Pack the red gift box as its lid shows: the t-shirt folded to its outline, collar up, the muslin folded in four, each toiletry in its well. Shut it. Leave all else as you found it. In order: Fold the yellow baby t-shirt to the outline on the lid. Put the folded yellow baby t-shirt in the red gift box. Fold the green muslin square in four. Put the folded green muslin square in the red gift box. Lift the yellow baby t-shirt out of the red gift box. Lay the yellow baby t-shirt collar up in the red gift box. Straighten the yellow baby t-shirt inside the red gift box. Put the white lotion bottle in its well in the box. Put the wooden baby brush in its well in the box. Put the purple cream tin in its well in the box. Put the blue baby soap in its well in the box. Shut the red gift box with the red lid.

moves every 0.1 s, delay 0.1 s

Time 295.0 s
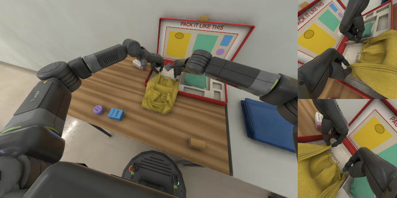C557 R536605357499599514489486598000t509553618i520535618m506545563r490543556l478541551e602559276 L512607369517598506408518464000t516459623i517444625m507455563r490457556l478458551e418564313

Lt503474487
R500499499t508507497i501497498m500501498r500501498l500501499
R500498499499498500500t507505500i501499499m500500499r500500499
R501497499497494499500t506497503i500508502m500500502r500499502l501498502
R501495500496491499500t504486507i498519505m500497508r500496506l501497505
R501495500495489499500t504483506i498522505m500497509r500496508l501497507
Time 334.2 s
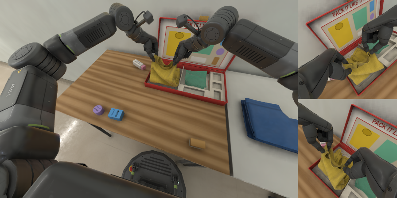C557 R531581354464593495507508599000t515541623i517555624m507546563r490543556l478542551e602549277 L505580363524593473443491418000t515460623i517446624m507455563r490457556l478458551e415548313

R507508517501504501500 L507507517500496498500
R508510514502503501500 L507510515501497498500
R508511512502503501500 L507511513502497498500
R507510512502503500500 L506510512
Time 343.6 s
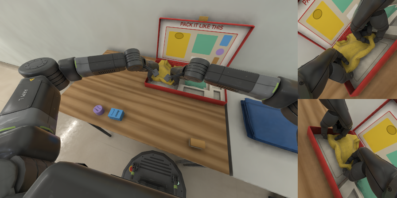C556 R533611348503600510476491597000t516538621i516559623m507543572r490541564l479540557e604559276 L503610359503599510437510423015t515474625i515431626m506456574r490460566l478461559e411558311

R500500499t500504500i501494499m500500497r500500497l501501498 L499501499i500503499
Rt500501501i501496500m500500497l501501498
Rt500500501i500498500m500500497r500500497l500501498
R500501499t499500500i499499500m500500497l500500498
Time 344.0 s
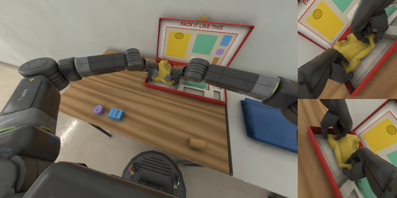C556 R533611348503600510476491597000t516537623i516559624m507543568r490541561l479540555e604559276 L503610359503599510437510423014t515474625i515432625m506456574r490460566l478461559e411558311

Rt499500500i499500500r499501498
Rt499499500l500500499 Lt500496499i500503499
Rt500497501i500503501m499500502r500500502l500500502 Lt501491498i501507498m500500499r500500498l501500499
Rt499494501i499505501m499500505r500498504l501498503 Lt501487497i502512497m500500497r500500497l501500497
Rt499494501i499506502r500499506l500499505 L500501499t501486496i502514496
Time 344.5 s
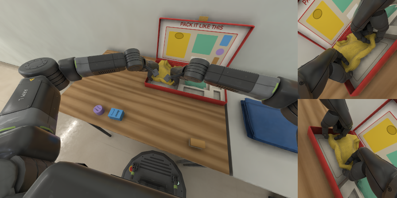C556 R533611348503599510476491597003t515533624i516560624m506543567r490541560l479540554e604559276 L503610359503599510437510423008t516468624i516435624m506456573r490460565l479461559e411558311

Rt500494501i499507502l500499504 Lm500500497r500500497
Ri499506501m500500502r500501503 L500501499t500496499i500506499m500500497r500500497l501499498
Rt500496500i499506501m500500502l500500502 Lt499500500i500502500m500500497l501499498
R500500500t500496500i499506501m500500502 Lt499502501i500500501m500500497r500500497l500499498
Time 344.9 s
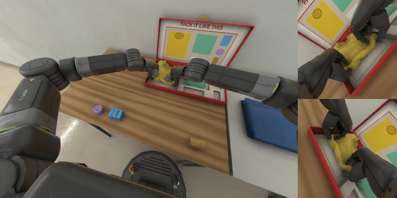C556 R533611348503599510476491597010t515529624i515564625m506543571r490540565l478539559e604559276 L503610360503599510437510423000t516462622i516441623m506456569r490460561l479461555e411558311

Rm500500502 Lt499502501m500500497r500499497l500500498
R500501499m500500502 L499502499t499502501i499499501r500499499l500499499
Rt500503500i500498500 Lt499502501i499498501m500500499
R501501499t501510498i501491498m500501499r500500499l501500498 L499501499t499503501i499497501m500500502r500500503l500500502
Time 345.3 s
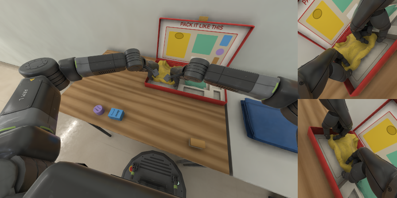C556 R533611348503599510476491597013t515526624i515566626m506543574r490540566l478539560e604559276 L503610360503599510437510423002t515465624i516441624m506456566r490459559l479459553e411558312

Rt502517496i503484495m500500497r500500497 L499501499t500504501i500496501m500502504r500500504l500501503
Rt502519494i503480493m500500497l501500497 Lt500504500i499495501m500500507
R500500499t502519493i504480492m500500497r500500497 Lt500502500i499497501m500500506r500500502
R500500499t501515494i503483493m500500497r500500497l501500497 Li499497501m500499504r500500502l500500502
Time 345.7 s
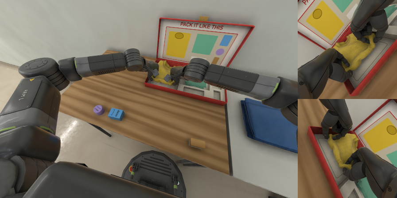C556 R533611348503599510476491597000t516538622i516558623m506543571r490540563l479539557e604559276 L503610359503599510437510423006t515469624i516440624m506457571r490460563l478460556e411558311

Rt501513495i502485494m500500497 Lt500499500i499497501r500500503l501501503
R500501499t500512496i500486495m500500497r500500497l500501498 Lt500494499i500501500m500500499r500500502
Rt500509497i500488496m500500497r500500497l500500498 Lt501490498i501506499m500500497r500499498l501500498
Rt500507498i500491497m500500497l500500498 L500500500r500500497
